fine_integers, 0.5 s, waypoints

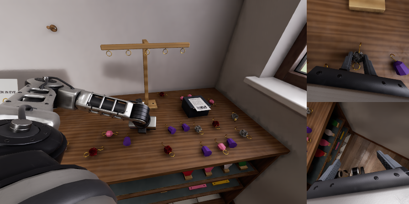R 376 -240 931, 34 0 -94, -1 -100 0, 110. L 392 366 797, 39 31 -87, 62 -78 0, 31. Base. Head 41 35. Camera 106 58 1247, 61 54 -57, 66 -75 0
37627,-24008,93074,30941,-85,5439,11000,39196,36602,79671,-27174,-9499,-7226,3131,0,0,0,7214,6116

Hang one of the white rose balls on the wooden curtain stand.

37626,-24008,93074,30964,37,5435,11000,39271,36993,84311,-26564,-9476,-8270,2757,0,2,-3,7121,6111
